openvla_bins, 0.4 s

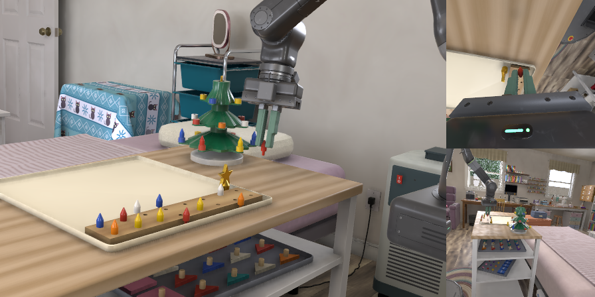R 83 -15 1215, -16 99 -1, 91 15 -39, 10. Base. Camera 1158, 6 -97 -22

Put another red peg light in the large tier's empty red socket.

136 100 195 128 128 128 19 128 128 128
